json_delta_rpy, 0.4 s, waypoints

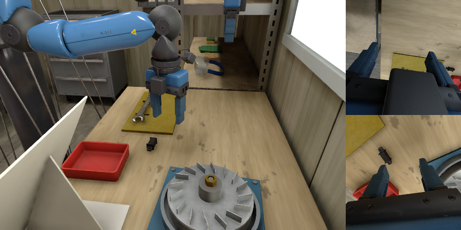R 460 -184 121, 0 0 -100, 93 -37 0, 60. L 616 165 254, 0 0 -100, 0 -100 0, 94. Base. Camera 562 -695 424, -15 85 -50, 99 16 -2

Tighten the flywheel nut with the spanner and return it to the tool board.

{"right": {"position": {"x": -74.0, "y": 125.2, "z": -13.3}, "rotation": {"roll": 0.2, "pitch": 0.0, "yaw": 12.0}}, "left": {"position": {"x": 0.2, "y": -0.1, "z": -0.2}}, "base": {"forward": -0.1, "left": 0.1, "turn_left": 0.0}}
